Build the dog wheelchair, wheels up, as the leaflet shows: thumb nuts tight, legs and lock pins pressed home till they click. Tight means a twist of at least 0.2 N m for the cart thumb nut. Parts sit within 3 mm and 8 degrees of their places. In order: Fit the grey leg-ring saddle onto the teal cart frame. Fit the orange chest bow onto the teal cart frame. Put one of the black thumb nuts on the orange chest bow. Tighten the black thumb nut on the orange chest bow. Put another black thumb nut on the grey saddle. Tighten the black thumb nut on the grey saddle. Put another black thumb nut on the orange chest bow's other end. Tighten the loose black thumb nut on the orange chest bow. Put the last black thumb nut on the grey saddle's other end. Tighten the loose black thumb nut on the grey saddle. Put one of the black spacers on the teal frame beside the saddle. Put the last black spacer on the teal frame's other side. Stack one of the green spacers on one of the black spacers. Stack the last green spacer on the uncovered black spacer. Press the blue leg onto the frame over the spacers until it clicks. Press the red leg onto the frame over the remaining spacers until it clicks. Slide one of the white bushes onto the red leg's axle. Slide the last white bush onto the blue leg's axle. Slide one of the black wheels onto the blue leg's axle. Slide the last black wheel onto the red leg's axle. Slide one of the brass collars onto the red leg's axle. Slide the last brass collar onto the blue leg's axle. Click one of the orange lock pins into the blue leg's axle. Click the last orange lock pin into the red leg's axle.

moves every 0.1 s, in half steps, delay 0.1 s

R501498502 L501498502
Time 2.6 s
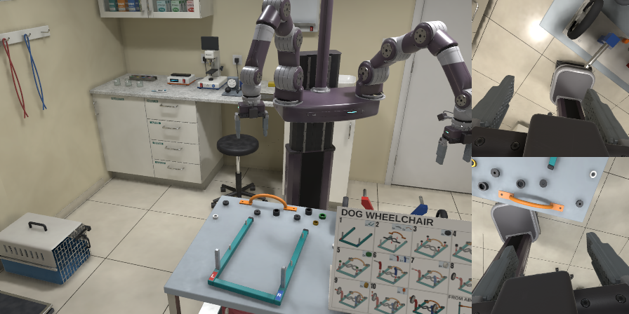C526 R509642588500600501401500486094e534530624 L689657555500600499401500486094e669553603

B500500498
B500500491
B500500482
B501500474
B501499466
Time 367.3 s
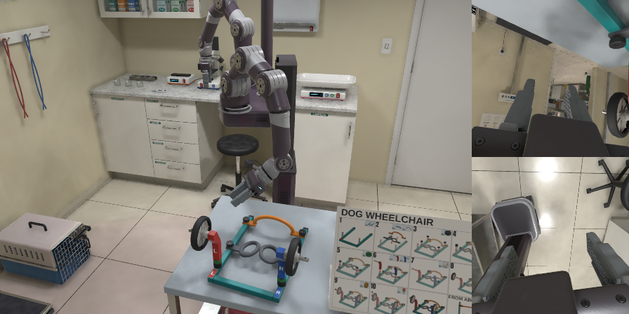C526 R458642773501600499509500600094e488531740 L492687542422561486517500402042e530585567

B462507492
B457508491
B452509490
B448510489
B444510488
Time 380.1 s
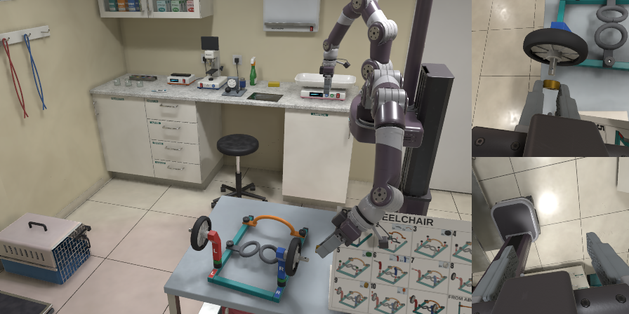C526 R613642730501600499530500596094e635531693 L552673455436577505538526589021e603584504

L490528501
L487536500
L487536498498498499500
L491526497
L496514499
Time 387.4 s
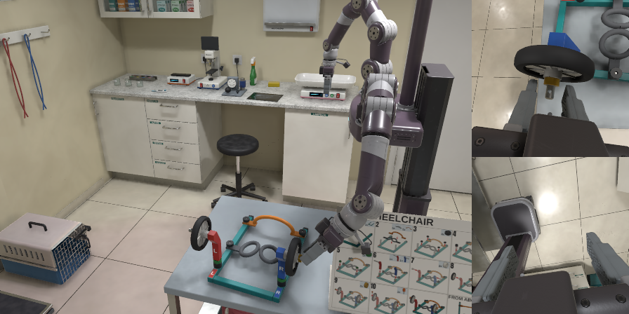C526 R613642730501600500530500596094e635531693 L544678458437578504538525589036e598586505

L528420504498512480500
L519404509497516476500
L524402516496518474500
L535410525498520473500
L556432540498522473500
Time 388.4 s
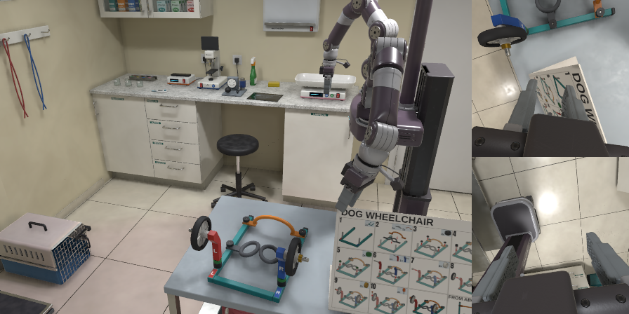C526 R613642730501600499530500596094e635532692 L573647474478596514573507568036e603551519

L610502574505544475500
L608506574508548477500
L606518575508552479500
L600530574511554482500
L593544572514556485500
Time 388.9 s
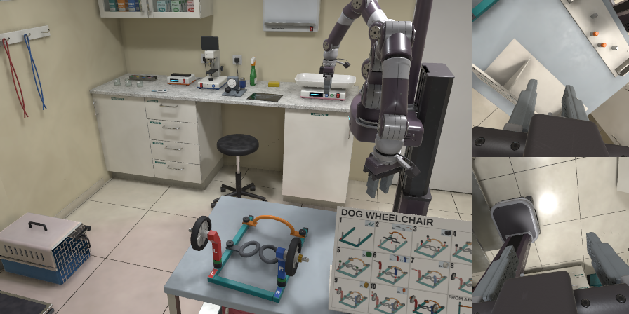C526 R613642731501600500530500596094e635532692 L602650493506598521594488531036e609543527

L583558569517558488500
L572572566519558492500
L562582561520558496500
L555590557521556500500
L550594556522554504500
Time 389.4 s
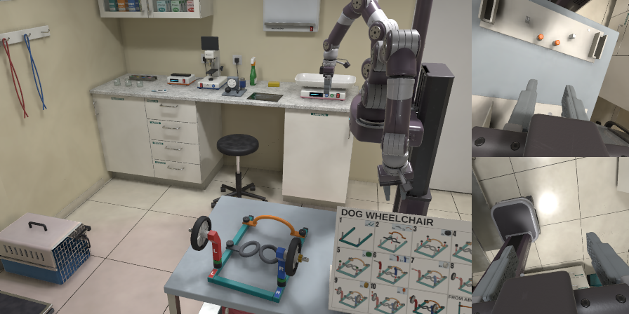C526 R613642731501600499530500596094e635532692 L624667512527593527595480476036e612550522

L546596557521548506500
L544596556519544509500
L541590552515538508500
Re500502500 L537576545511530507500e524578476
L527556534508520506500e521558479
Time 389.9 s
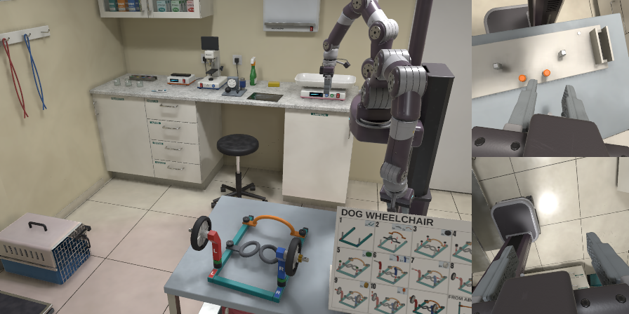C526 R613642731501600499530500596094e635532692 L636694526534589532576494435036e617573512

L515536523503512503500
L508520514501506502500
L506510507
L503504503500502500500
hold
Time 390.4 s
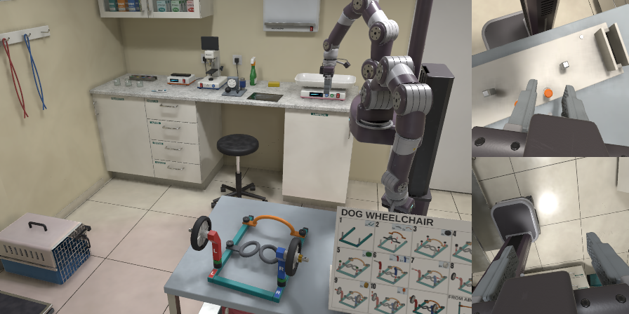C526 R613642731501600499530500596094e636532692 L641704532534588532569499428036e621583510

hold
hold
hold
L498500499
hold
L500500500
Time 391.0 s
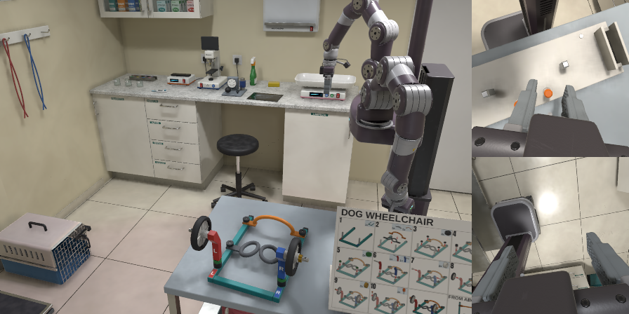C526 R613642731501600499530500596094e635532692 L641704532535588532568499427036e620584510

hold
hold
L501512502
L501526502
L501530502
L500526500
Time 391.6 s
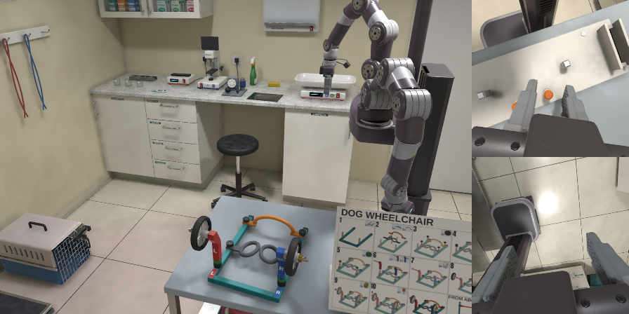C526 R613642731501600499530500596094e635532692 L641708532535588532568499427036e621587509

L500520500501500502500
L501514502
L501506502500500500500
hold
hold
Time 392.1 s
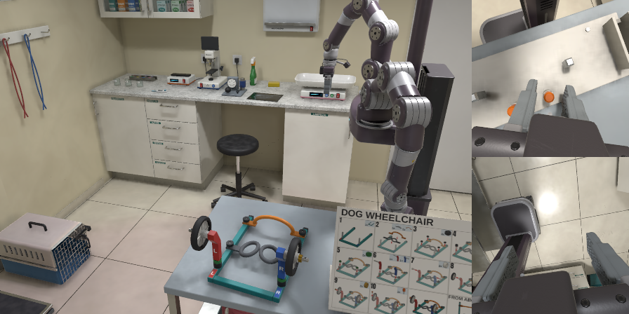C526 R613642731501600499530500596094e635532692 L641712532534588532568500427036e621592508

L500500500500500500464
hold
hold
hold
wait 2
L498476501
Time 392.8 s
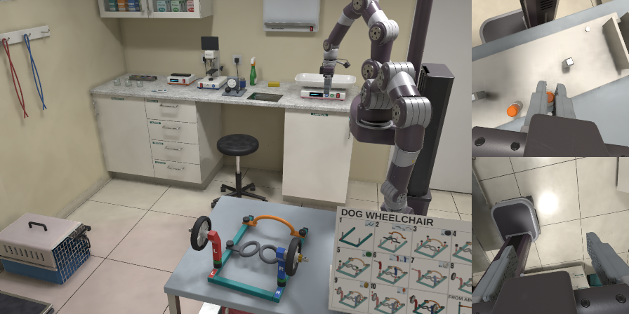C526 R613642731501600499530500596094e635532692 L641712532534588533569500427013e621592508

L498450501498498501500
L490428495494490500500
L479412487487480498500
L468404478485472498500
L458402471484468501500
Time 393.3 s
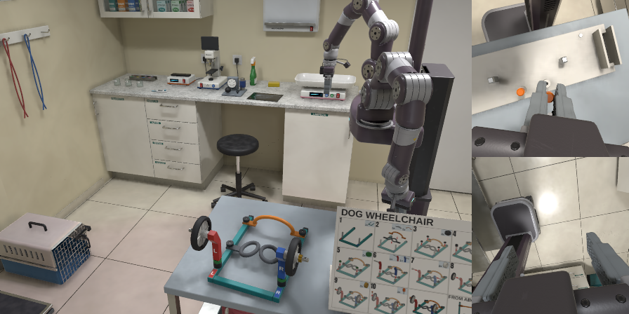C526 R613642731501600499530500596094e635532692 L637692528531591528577493437013e619570513

L452402466480462502500
L452400464480456502500
L452400464480452504500
L450402467479450506500
L448402466481448508500
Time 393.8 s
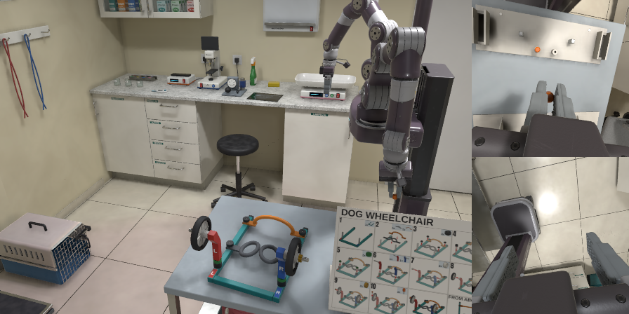C526 R613642731501600500530500596094e635532692 L625667519520596519595486471013e615547523

L444404460483444512500
L436412454485442513500
L428422447488440514500
L417438439490440516500
L408454431491438517500
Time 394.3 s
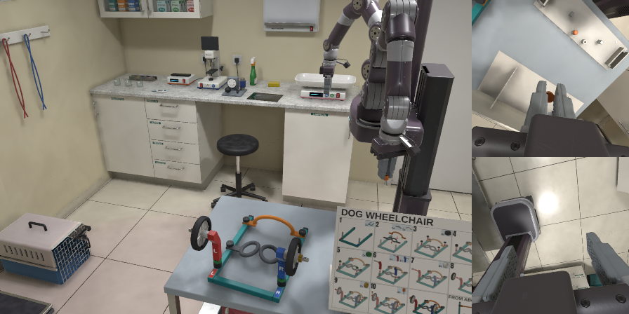C526 R613642731501600499530500596094e635532692 L605642505501600509595497531013e614530542

L403472429494438521500
L401486427498440521500
L401502427500442521500
L401512427503442522500
L402524429507444523500
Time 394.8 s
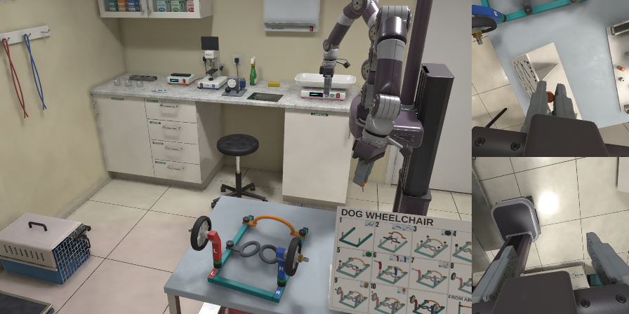C526 R613642731501600499530500596094e635532692 L582639487482598503567510573013e608534535

L406536432509446522500
L412550437509450522500
L415560440511452522500
L420566443512456519500
L426570447512460517500
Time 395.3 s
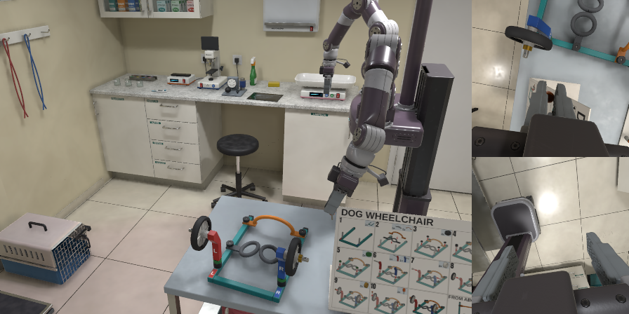C526 R613642731501600499530500596094e635532692 L555654468462593500520508598013e597555516

L434568453511468516500
L442560461510476514500
L460542470505482509500
L476526482502488506500
L485512492501494504500
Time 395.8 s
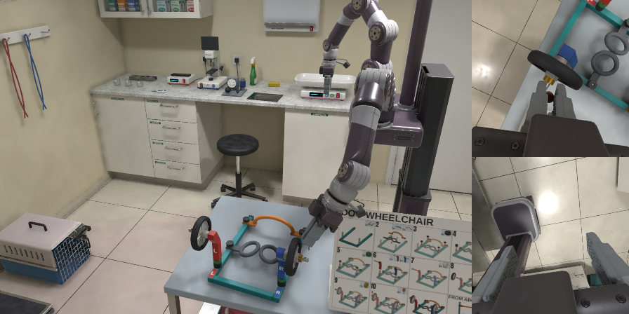C526 R612642730501600499530500596094e635532692 L542668458454589499499500600013e591574509

L493506496
L498502499
hold
hold
hold
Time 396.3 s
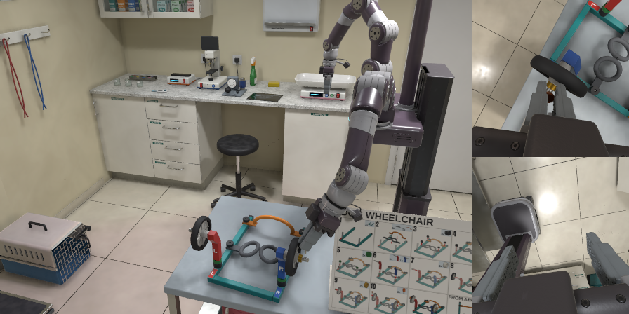C526 R613642730501600499530500596094e635532692 L540669457453588499498500600013e590576508

hold
hold
L503498503
L503496503
hold
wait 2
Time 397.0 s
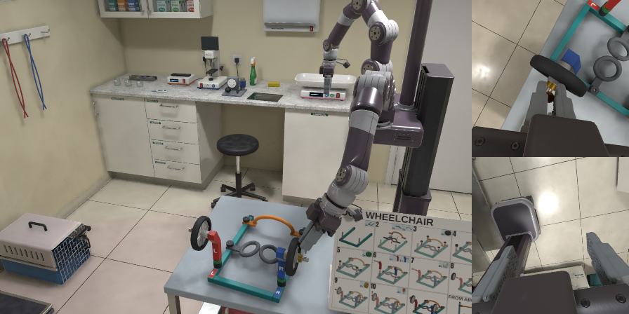C526 R613642730501600499530500596094e635532692 L541669457453588499498500600013e590576508

L501504504500498500500
L499510504499498498500
L499510502
L499514502
L499518502
L499522502
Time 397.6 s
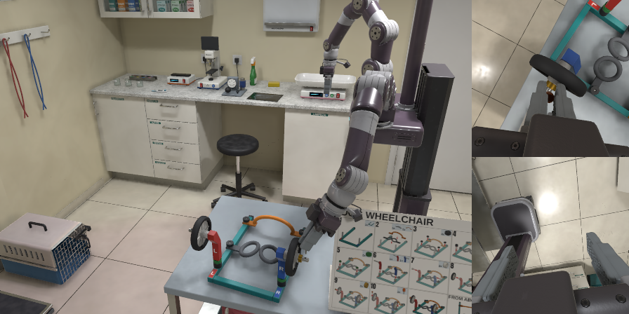C526 R613642731501600499530501596094e635532692 L541670458453588499498500600013e590577508

L498526501
L498530501
L498534501
L498538501
hold
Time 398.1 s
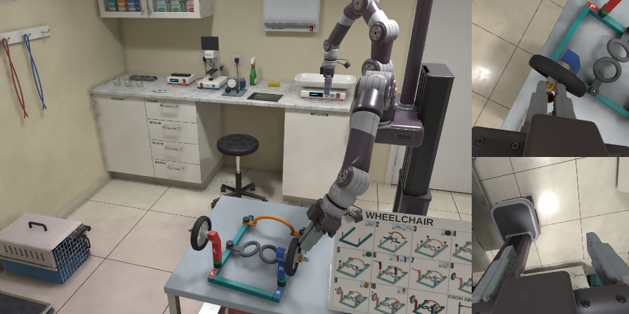C526 R613642732500600499530501596094e635532692 L541670458451587499498500600013e590578508

hold
hold
L500522500
L500508500
L499498498498504492500
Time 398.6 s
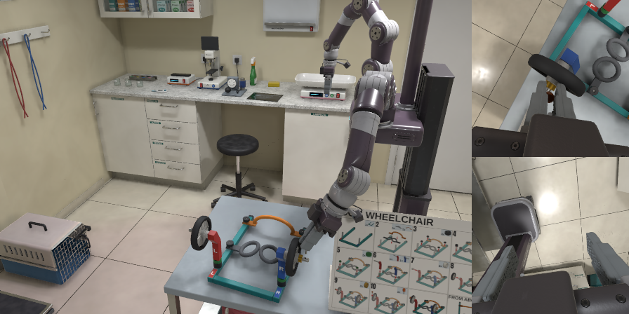C526 R613642731501600499530501596094e635532692 L541670458452588499498500600013e591578508

L501492498499510496500
L502492501499516498500
L504494505500522500500
L504498505501526502500
L503498503499524502500
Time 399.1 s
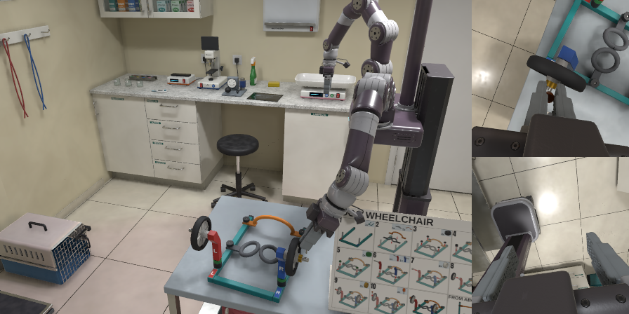C526 R613642731501600499530500596094e635532692 L541669458455589505512500599013e590578507

L502500501500516500500
L502500501500510500500
L501498502500506500500
L501498504500504500500
hold
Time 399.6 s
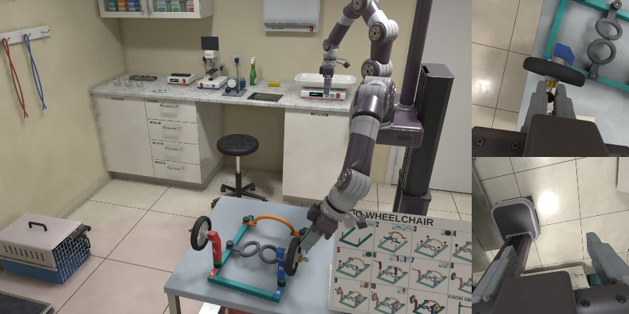C526 R613642730501600499530500596094e635532692 L541669458456589511525500597013e591582506

hold
hold
hold
hold
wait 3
L500502500499502498500
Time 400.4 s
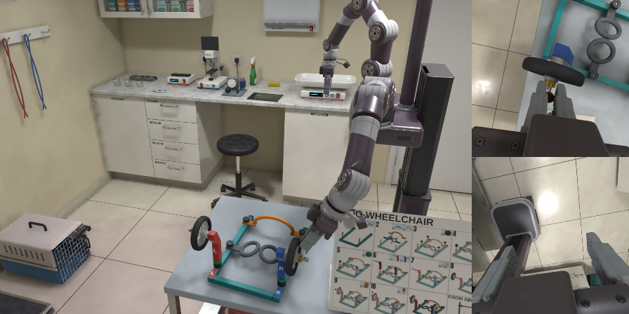C526 R613642731501600499530500596094e635532692 L541669458456589511525500597013e591582506

L500506500499502496500
L499508502
L497508505
L499506504
L499504502
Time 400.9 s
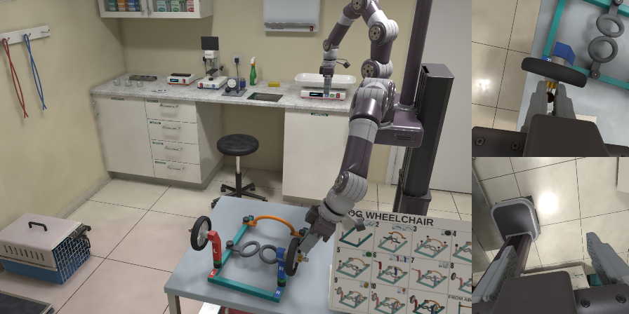C526 R613642730501600499530500596094e635532692 L541672458457590511526500597013e590584506

L499502502
L501502502
L502504501
L502506501
L501506502
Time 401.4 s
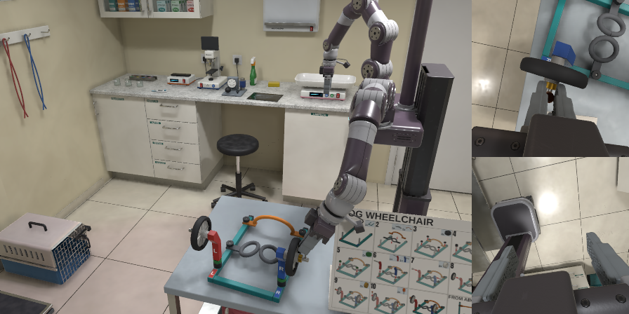C526 R613642731501600499530500596094e635532692 L540674458457590511526500597013e590586506

L501506502
L501504502
hold
hold
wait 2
L501508502
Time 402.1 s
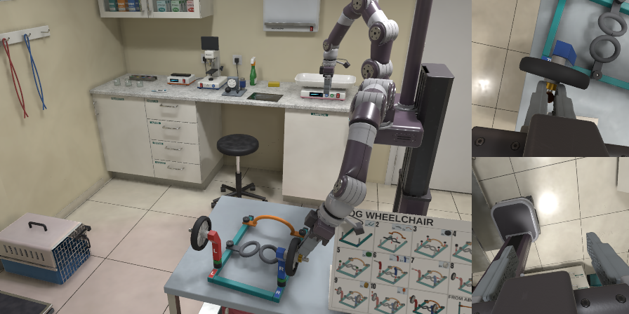C526 R613642731501600499530500596094e635532692 L540674458457590511526500597013e589587506

L501518502
L501524502
L501520502
L501520502
L501514502
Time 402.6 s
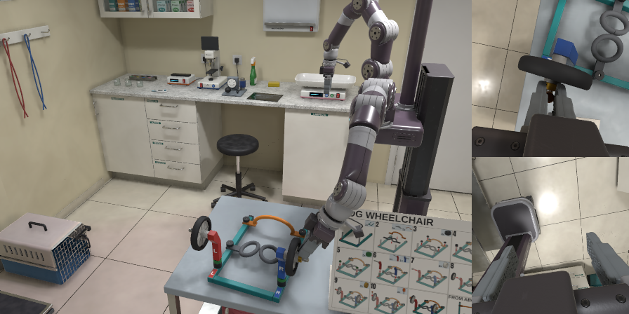C526 R613642731501600499530501596094e635532692 L540677458457590511526501597013e589589505

L501504502
L501498502
L501496502
hold
hold
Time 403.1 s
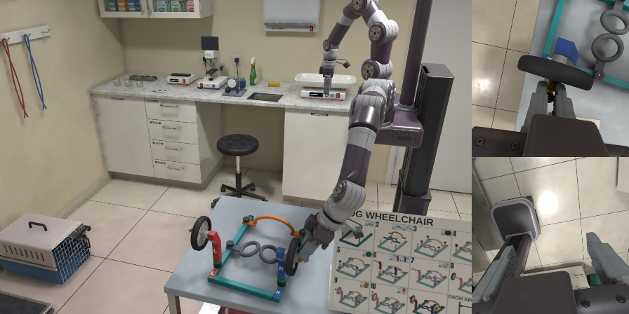C526 R613642730501600499530500596094e635532692 L540678458457590511526500597013e589589505

hold
hold
hold
hold
hold
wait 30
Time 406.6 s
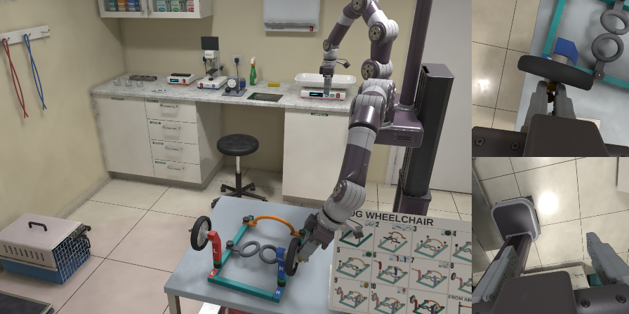C526 R613642731501600499530500596094e635532692 L540678458457590511526500597013e589589505

hold
hold
hold
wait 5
L501496502500500500511
hold
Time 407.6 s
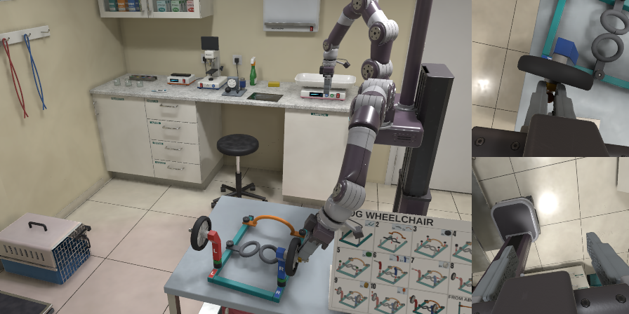C526 R613642731501600499530500596094e635532692 L540678458457590511526500597013e589589505

L502496501
L506480500
L513460500
L515450502
L515452502500502500510
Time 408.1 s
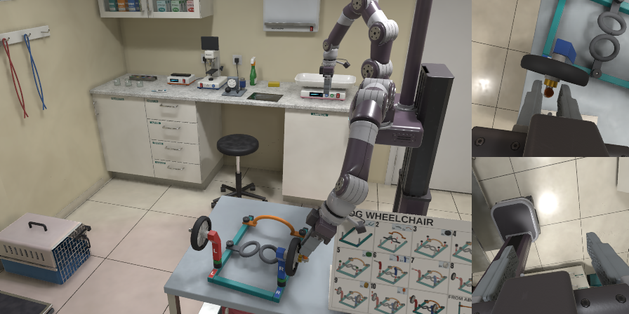C526 R613642730501600499530500596094e635532692 L542672458457590511526500597024e590585506

L509454508498506499500
L501456518497510497500
L496468541494514495500
L492482565492520494500
L494492590491528490500
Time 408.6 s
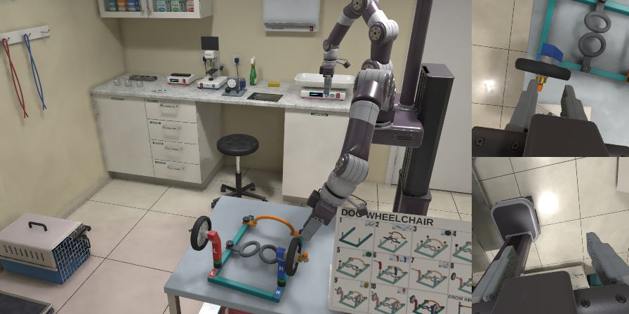C526 R613642730501600500530500596094e635532692 L542662464461591511534504594034e590573509

L497496607488536489500
L514498611488542489500
L539500603490546488500
L566500589492552486500
L589500575493556485500
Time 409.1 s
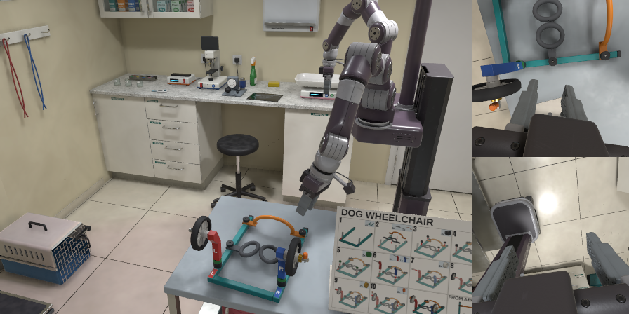C526 R612642731501600500530500596094e635532692 L549661493477596513571508570034e587554524

L605500565496558487500
L610502559498560486500
L611508556500564485500
L608516555504564486500
L607526556507562488500
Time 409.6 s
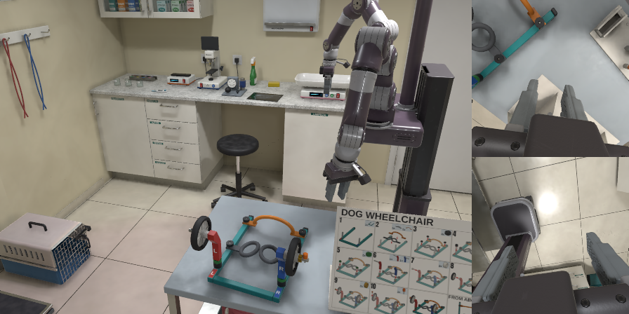C526 R613642731501600499530500596094e635532692 L578664510497598518598499520034e595546529

Re500502500 L603536552509562487500e511510480
Re497494505 L598548550513562488500e502508485
L594560547516558489500
L589570544517554493500
L584572542517552493500
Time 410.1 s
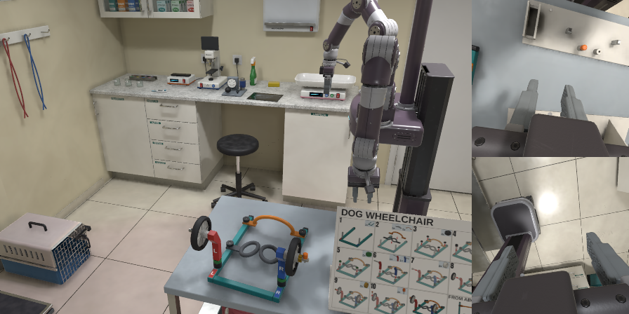C526 R613642731501600499530500596094e635531693 L604678523518595526593492464034e599555521

Re500502500 L579576541519548494500e508580452
L577578540518544497500e515588454
Re503502495 L571572535516536497500e523582472
Re500498500 L562562532511528497500e527574486
Re499496502 L545546526508520498500e521556494
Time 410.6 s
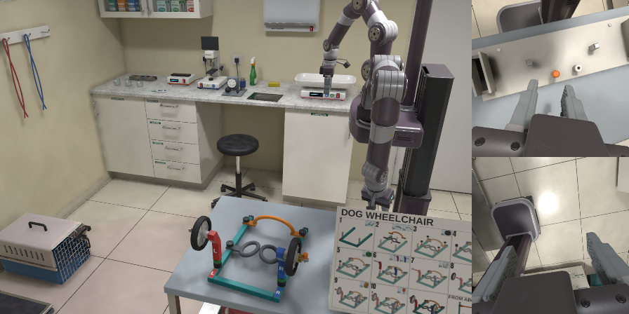C526 R613642730501600500530500596094e635532692 L623697532530590532574498433034e603574512

L529530519504512499500
L517516509502506499500
L509508503
L504504501499502498500
hold
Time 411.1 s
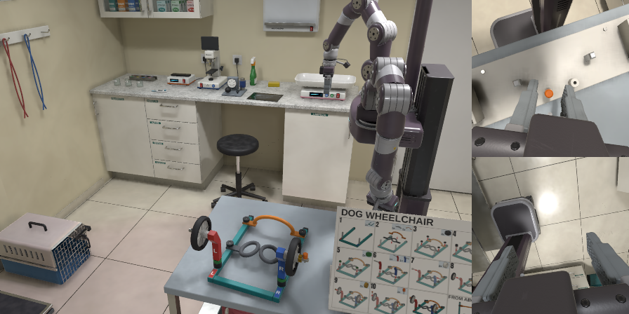C526 R613642731501600499530500596094e635532692 L629703536533588532569501427034e608583511

hold
L501500502
hold
hold
L500510500
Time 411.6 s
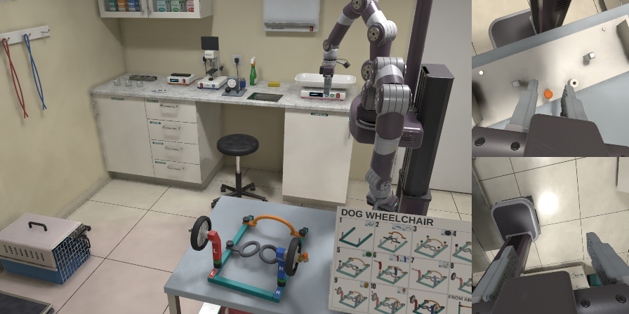C526 R613642731501600499530500596094e635532692 L629704536534588532568500427034e608584511

L502526499
L502532499
L500528500
L500522500
L500516500
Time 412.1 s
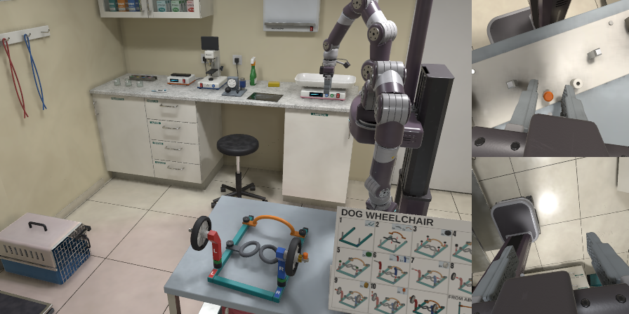C526 R613642731501600499530500596094e635532692 L629711536534588532568500427034e608590510

L500508500
hold
hold
L498498501500500500466
hold
hold
